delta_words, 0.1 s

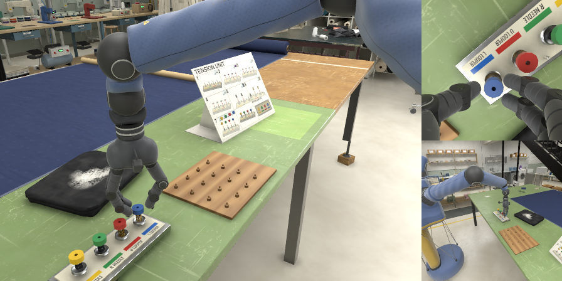R -172 485 674, 0 100 0, -96 0 -28, 29, tips 0 -27 177, 15 25 178, -15 25 178. Base. Camera 1422, 0 43 90, 100 0 0

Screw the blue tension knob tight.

R left 1 ccw 25 open 1t500500500i500500500m500500500 B500500500
